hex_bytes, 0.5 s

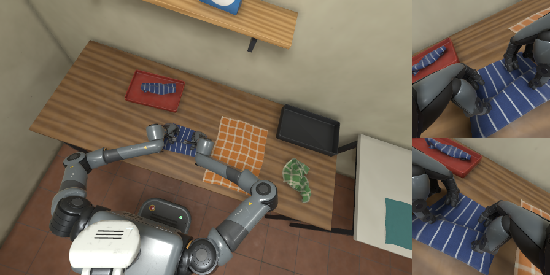R 51 1115 358, -29 95 -15, 22 22 95, 48, tips 17 15 124, 26 79 124, 6 79 124, -13 40 67. L -56 1114 388, 19 95 -25, -27 -20 -94, 46, tips 17 -16 123, 26 -78 124, 6 -78 125, -13 -40 67. Base. Camera 1146, 11 94 33, 99 -11 0

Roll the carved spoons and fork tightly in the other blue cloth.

7FF8177FB7E38027F88317FE8148008017EC8008007F38008008008008007F08028267F980E8798067E680180180D800800814800800800800800800800
